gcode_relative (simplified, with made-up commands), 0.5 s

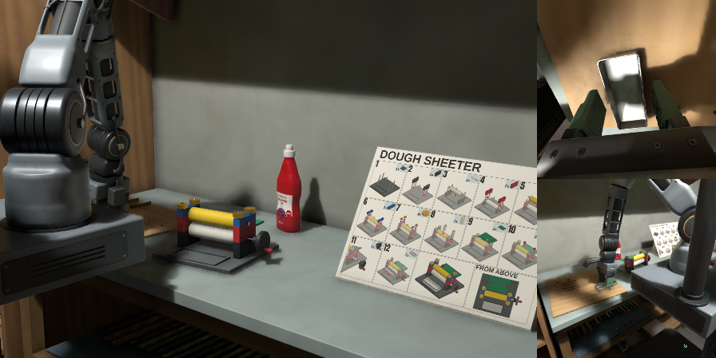R 335 232 36, -1 17 -99, 100 6 0, 61. Base. Camera -605 -1067 483, 74 64 -22, 66 -75 0

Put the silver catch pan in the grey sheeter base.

G91 G1 X0.0 Y-0.1 Z-4.2 A0.0 B0.0 C0.0 S57.5
